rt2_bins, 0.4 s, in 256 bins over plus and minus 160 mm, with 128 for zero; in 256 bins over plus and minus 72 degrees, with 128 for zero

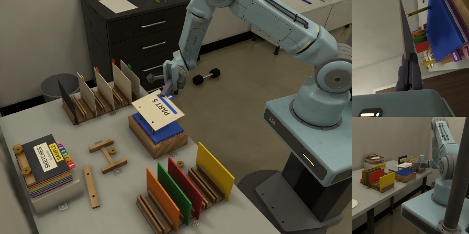R 510 -220 887, 70 71 -11, -14 -3 -99, 1. Base. Camera 806 508 1507, -32 -67 -67, -92 39 5

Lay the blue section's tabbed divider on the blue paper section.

0 128 128 115 128 128 128 255 128 128 128
